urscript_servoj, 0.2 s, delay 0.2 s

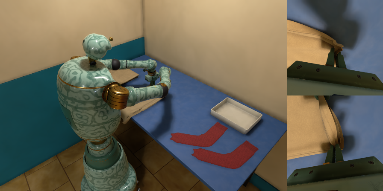R joints 79 7 -80 53 100 -96 -16, 598 -51 843, 4 7 -100, 100 1 4, 5. L joints 75 10 -70 56 96 -103 -26, 600 81 845, 3 -7 -100, 99 -17 4, 8. Torso joints 307. Base. Camera -306 -927 1778, 49 62 -61, 77 -64 -4
servoj([1.3818, 0.1137, -1.3975, 0.9170, 1.7493, -1.6710, -0.2869]) # right
rq_move(244) # right
servoj([1.3061, 0.1722, -1.2207, 0.9689, 1.6795, -1.7918, -0.4533]) # left
rq_move(238) # left
set_torso([0.307])
set_base([0.000, 0.000, 0.0000])

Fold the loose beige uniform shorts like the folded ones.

servoj([1.3822, 0.1148, -1.3978, 0.9195, 1.7503, -1.6730, -0.2845]) # right
rq_move(255) # right
servoj([1.3063, 0.1740, -1.2209, 0.9727, 1.6795, -1.7929, -0.4498]) # left
rq_move(246) # left
set_base([0.025, 0.000, 0.0000])
